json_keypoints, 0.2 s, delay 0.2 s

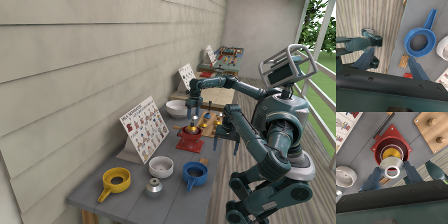R 509 6 934, -1 -1 -100, -49 -87 1, 61. L 273 302 922, 1 -1 -100, 100 2 1, 85. Base. Camera 245 1236 1497, 30 -86 -40, -94 -35 4
{"right": {"points": [509.7, 7.0, 1053.8, 528.7, 41.0, 933.4, 489.2, -29.2, 934.3]}, "left": {"points": [272.5, 302.5, 1041.6, 325.5, 302.9, 921.9, 220.9, 300.4, 921.3]}, "base": [0.0, 0.0, 0.000]}

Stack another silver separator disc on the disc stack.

{"right": {"points": [510.9, 6.7, 1004.6, 528.4, 38.1, 884.2, 491.8, -26.8, 885.0]}, "left": {"points": [272.9, 302.4, 1041.3, 325.9, 302.9, 921.6, 221.3, 300.3, 921.1]}, "base": [-0.1, 0.0, 0.000]}
